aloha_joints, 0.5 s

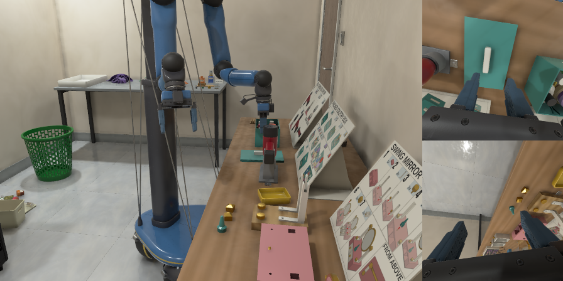R joints 52 -6 123 0 -92 -3, 326 -527 1011, 27 -34 -90, 76 65 -2, 94. L joints -33 11 84 -1 -94 51, 447 -18 888, 4 0 -100, -31 95 -1, 45. Torso joints 801. Base. Camera 925 -1471 1336, -43 85 -31, 89 45 -1
[-0.579, 0.199, 1.471, -0.026, -1.639, 0.891, 0.48, 0.905, -0.100, 2.148, 0.003, -1.599, -0.051, 1.00, 0.801, 0.000, 0.000, 0.000]

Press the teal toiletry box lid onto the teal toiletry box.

[-0.599, 0.260, 1.302, -0.005, -1.560, 0.956, 0.48, 0.906, -0.099, 2.146, 0.004, -1.599, -0.051, 1.00, 0.801, 0.000, 0.000, 0.000]
